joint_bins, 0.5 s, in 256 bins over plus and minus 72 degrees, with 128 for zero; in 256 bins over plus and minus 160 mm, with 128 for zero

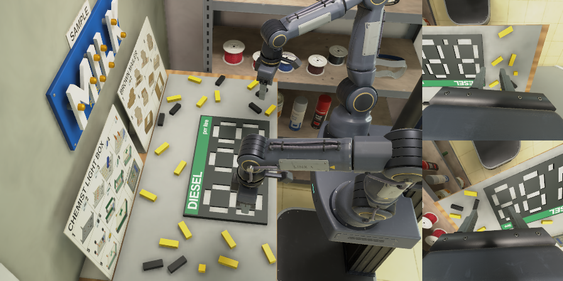R joints -11 6 6 107 -20 74 41, 371 -186 1095, 0 0 -100, 30 96 0, 70. L joints -7 9 -6 99 -20 73 2, 412 269 1089, 0 0 -100, 10 100 0, 32. Torso joints 536. Base. Camera 452 813 2008, 7 -63 -77, -99 -11 1

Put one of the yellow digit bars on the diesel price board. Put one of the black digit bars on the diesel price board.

144 139 113 139 123 97 132 74 146 144 121 130 129 102 104 73 128 128 128 128
